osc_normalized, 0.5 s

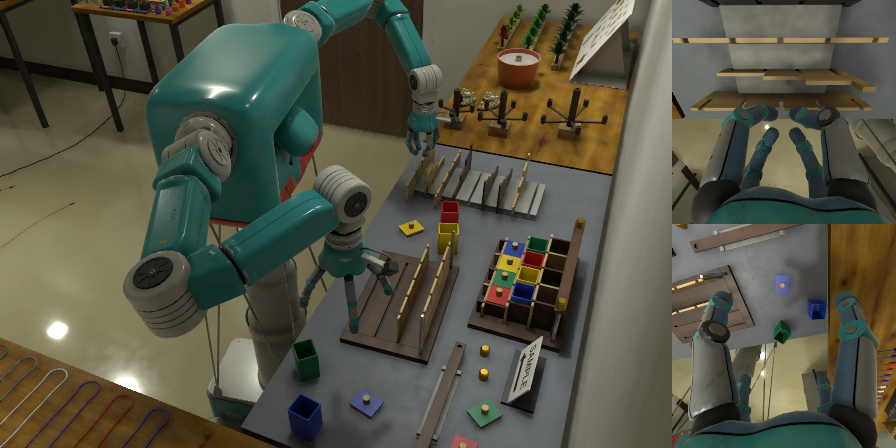R 327 -383 289, -1 -1 -100, -91 -41 1, 126, tips 0 -73 123, 72 0 123, 0 72 123, -72 0 123. L 339 388 109, -1 0 -100, 59 -81 -1, 22, tips 0 18 123, 18 0 123, 0 -18 123, -18 0 123. Base. Camera 547 -1099 1045, -24 74 -62, 96 26 -5

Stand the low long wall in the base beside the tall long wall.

[0.000, 0.000, 0.000, 0.000, 0.000, 0.000, -1.00, 0.000, 0.000, 0.000, 0.000, 0.000, 0.000, 0.000, 0.000, 0.000, 0.000, 0.000, 0.000, -0.003, 0.011, -0.003, 0.000, 0.000, 0.000, 0.64, 0.000, 0.000, 0.000, 0.000, 0.000, 0.000, 0.000, 0.000, 0.000, 0.000, 0.000, 0.000, 0.000, 0.000, 0.000]
